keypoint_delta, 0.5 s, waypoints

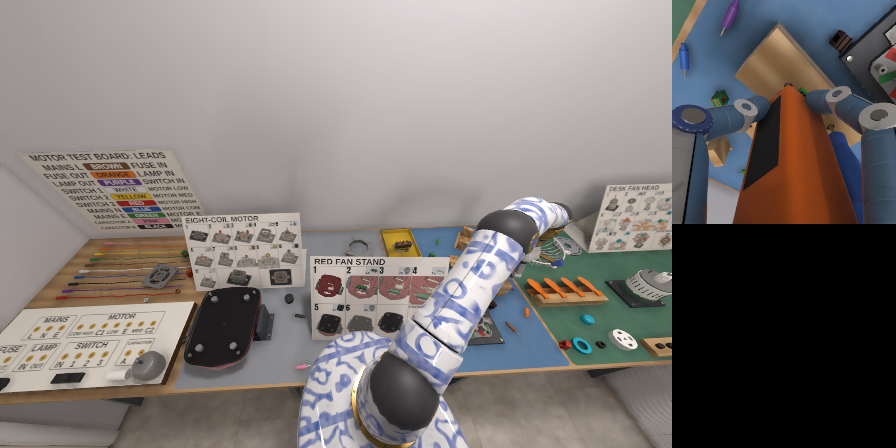R 597 670 450, 0 100 0, -96 0 -28, 38, tips 0 -21 145, 25 13 145, -28 15 145. Base. Head -15 45. Camera 1612, 0 71 71, 100 0 0

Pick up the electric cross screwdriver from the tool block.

R496410498485501496514500504t500524487i465483478m534486482 E501500
